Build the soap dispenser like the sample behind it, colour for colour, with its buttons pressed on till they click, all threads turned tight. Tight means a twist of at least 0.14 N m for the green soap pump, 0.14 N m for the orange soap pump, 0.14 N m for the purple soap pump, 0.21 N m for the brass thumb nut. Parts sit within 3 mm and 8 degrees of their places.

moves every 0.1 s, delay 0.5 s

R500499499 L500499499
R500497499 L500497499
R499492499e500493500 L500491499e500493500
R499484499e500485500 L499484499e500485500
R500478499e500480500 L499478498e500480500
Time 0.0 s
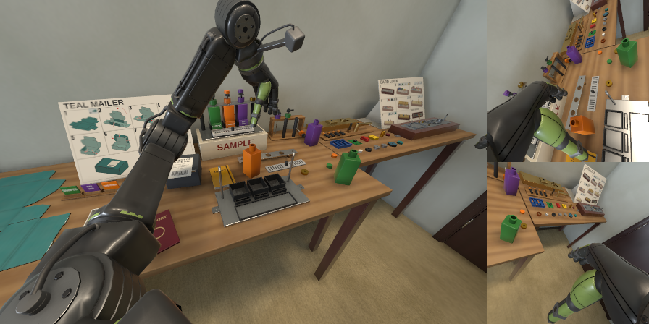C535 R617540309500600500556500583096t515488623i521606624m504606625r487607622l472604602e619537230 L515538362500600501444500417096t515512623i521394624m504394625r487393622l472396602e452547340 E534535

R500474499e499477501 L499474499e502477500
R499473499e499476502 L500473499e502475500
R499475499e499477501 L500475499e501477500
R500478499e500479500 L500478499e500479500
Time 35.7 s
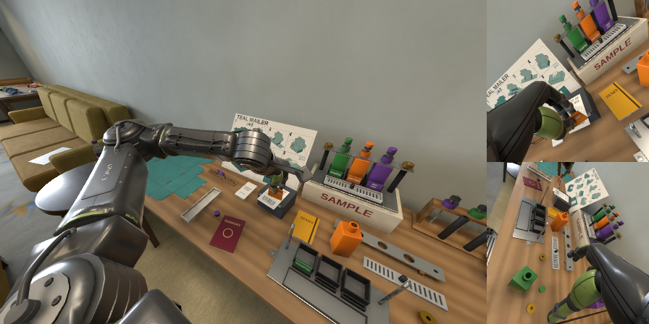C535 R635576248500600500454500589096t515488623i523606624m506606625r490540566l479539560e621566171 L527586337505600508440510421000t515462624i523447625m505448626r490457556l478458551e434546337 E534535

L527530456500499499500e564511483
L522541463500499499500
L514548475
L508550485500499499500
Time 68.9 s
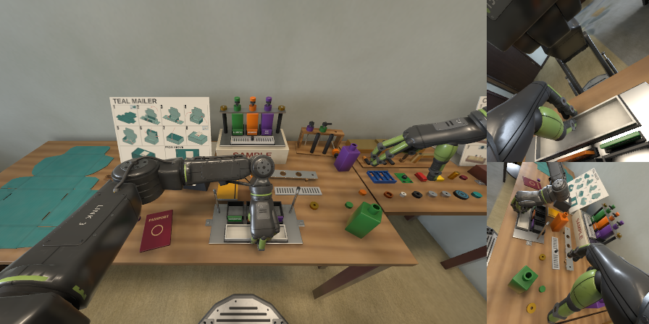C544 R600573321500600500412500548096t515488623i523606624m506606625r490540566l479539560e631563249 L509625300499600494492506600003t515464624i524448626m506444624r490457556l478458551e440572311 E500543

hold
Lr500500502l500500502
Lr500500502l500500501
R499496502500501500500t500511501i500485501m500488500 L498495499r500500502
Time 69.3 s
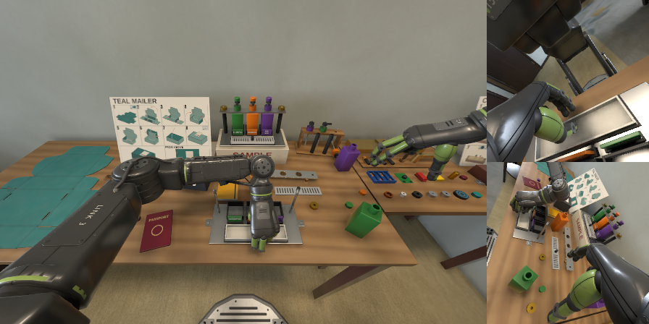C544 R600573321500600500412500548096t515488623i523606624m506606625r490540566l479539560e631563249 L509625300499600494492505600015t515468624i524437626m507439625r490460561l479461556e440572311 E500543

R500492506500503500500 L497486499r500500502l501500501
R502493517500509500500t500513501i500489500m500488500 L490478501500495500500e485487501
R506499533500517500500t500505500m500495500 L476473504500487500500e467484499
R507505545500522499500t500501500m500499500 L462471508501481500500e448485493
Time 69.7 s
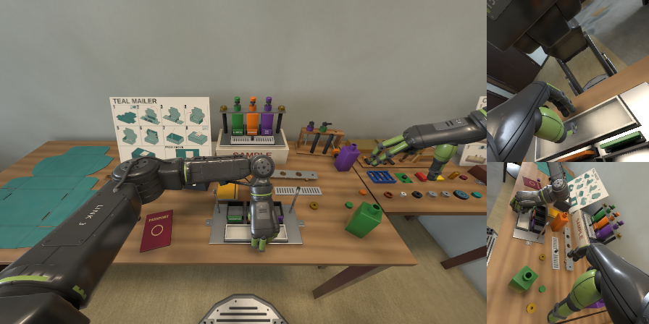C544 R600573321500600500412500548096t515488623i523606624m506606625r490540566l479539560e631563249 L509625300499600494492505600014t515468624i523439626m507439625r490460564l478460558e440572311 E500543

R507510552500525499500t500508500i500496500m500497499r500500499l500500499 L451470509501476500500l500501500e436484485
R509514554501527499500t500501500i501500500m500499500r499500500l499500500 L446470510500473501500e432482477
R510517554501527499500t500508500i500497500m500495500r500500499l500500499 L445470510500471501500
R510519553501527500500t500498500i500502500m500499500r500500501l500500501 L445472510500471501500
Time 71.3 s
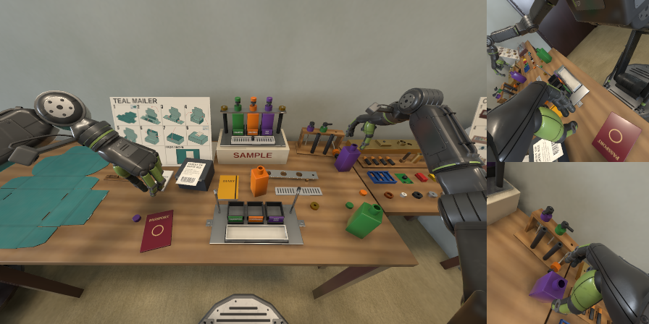C544 R613594381500600499495501600071t515504625i523590625m506590625r490540566l479539559e611571286 L436583315502600499401502516014t515468624i523439626m507439625r490460566l479461559e372552265 E500543

L472498505500486501500
L486502503500492501500
L495502501
L500500499
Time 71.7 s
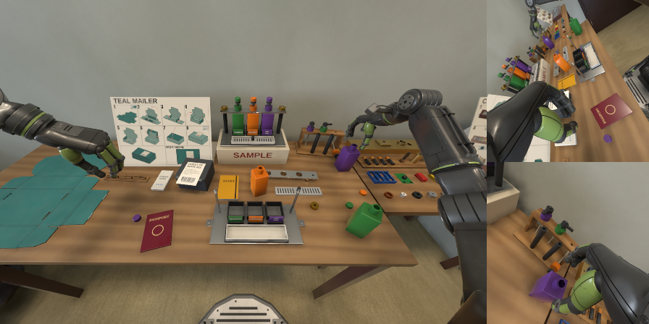C544 R613594381500600500495500600071t515504625i523590625m506590625r490540566l479539559e611571286 L411574321501600501404501472014t515468624i523439626m507439625r490460566l479461559e368552251 E500543

R500499499
hold
hold
hold
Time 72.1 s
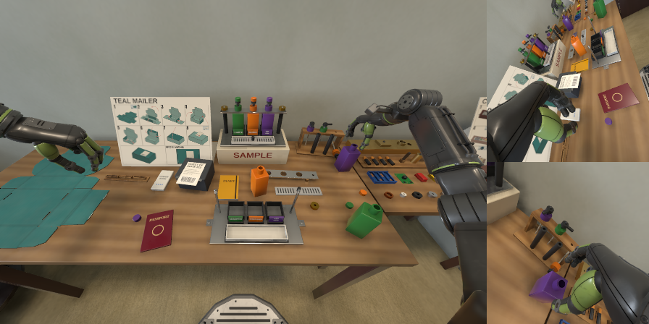C544 R613594381500600500495500600071t515504625i523590625m506590625r490540566l479539559e611571286 L400573323500600501412501453014t515468624i523439626m507439625r490460566l479461559e367552246 E500543

R501499499 L502499499
hold
R501499499 L502499499
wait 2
R503506498501500499500t500504500i500495500m500495500
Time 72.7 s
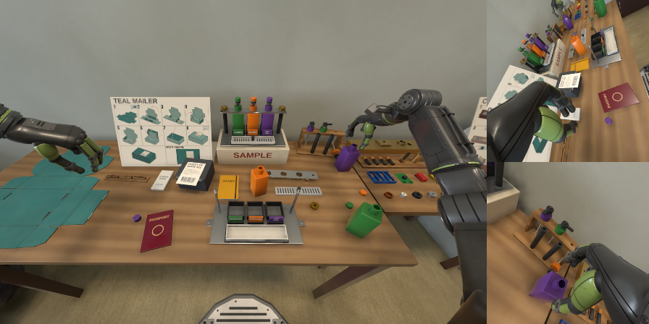C544 R613594381500600500495500600071t515504625i523590625m506590625r490540566l479539559e611571286 L400573323500600501412501453014t515468624i523439626m507439625r490460566l479461559e367552246 E500543

R505514498
R504521498t500504500i500495500m500495500
R502524499t500504500i500495500m500495500
R500522499t500504500i500495500m500495500
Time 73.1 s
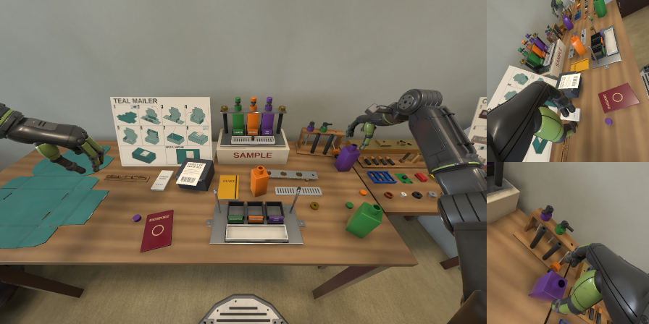C544 R613594381500600500495500600071t515504625i523590625m506590625r490540566l479539559e611571286 L400573323500600501412501453014t515468624i523439626m507439625r490460566l479461559e367552246 E500543

R500518499t500504500i500495500m500495500
R500509499t500504500i500495500m500495500
R500502499t500504500i500495500m500495500
Rt500504500i500495500m500495500
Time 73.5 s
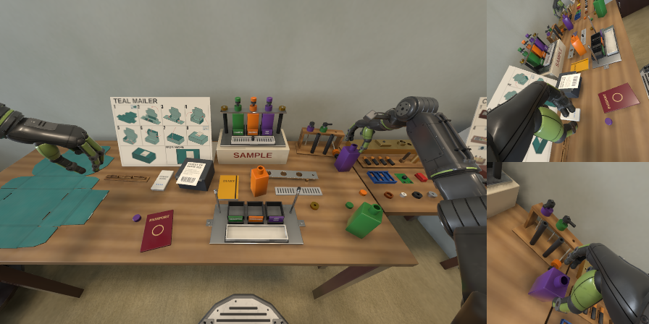C544 R614600381501600501495499600062t515507625i523585625m506585625r490540566l479539559e612574285 L400573323500600501412501453014t515468624i523439626m507439625r490460566l479461559e367552246 E500543

Rt500499500i500495500m500495500
Rt500507499i500497499m500498499r500500499
Rt501523496i499492498m500493497r500500497l500500498
Rt503536491i499486497m500487496l500500497
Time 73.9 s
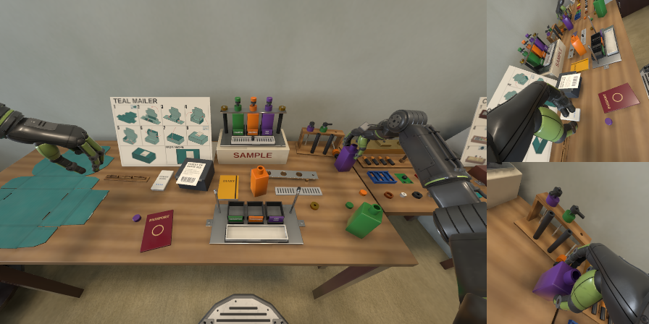C544 R614608380501600500495500600053t515512625i523579625m506579625r490540566l479539559e612577283 L400573323500600501412501453014t515468624i523439626m507439625r490460566l479461559e367552246 E500543

Rt503537489i498483496m500484495r500500497
Rt503537489i498480495m499481494r500500497l501501497
Rr500500497
R500497499r500500497l501501498
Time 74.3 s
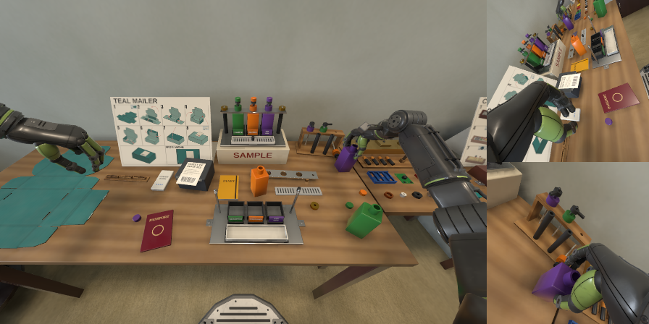C544 R614608381501600501495499600047t515512625i523574625m506574625r490540566l479539559e612577283 L400573323500600501412501453014t515468624i523439626m507439625r490460566l479461559e367552246 E500543

R500488499r500500497l500500498
R500476498
R500460498r500501498l500500498
R499448498
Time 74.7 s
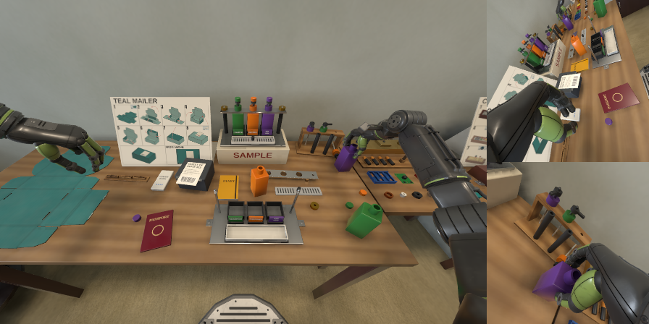C544 R614608381501600501495499600044t515516624i523575625m506575625r490540562l479539556e612577283 L400573323500600501412501453014t515468624i523439626m507439625r490460566l479461559e367552246 E500543

R495441496
R492439494r499501499l500501499
R486445490e499474506
R480455485
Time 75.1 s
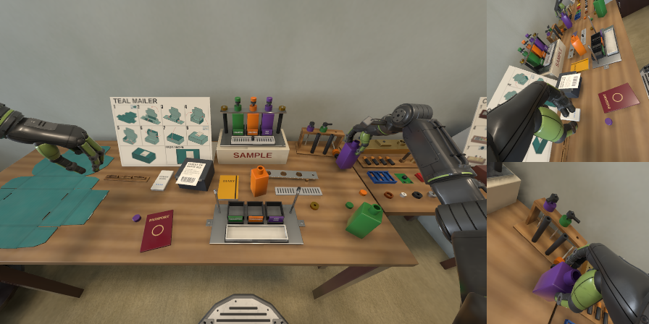C544 R614603380501600501495499600044t515516624i523575625m505575625r491540559l479540553e612576284 L400573323500600501412500453014t515468624i523439626m507439625r490460566l479461559e367552246 E500543

R473472480500501500500r500501499l500501499
R465487475
R457497470499501501500
R450499466499501501500
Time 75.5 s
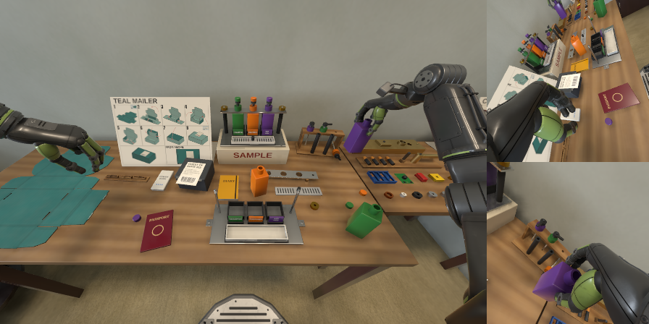C544 R612579379501600501495499600044t515516624i523575625m505575625r490541557l479540552e611565288 L400573323500600501412500453014t515468624i523439626m507439625r490460566l479461559e367552246 E500543

R447500464
R447500463500501501500
R447500464e496501504
R447499464499501501500e498487504
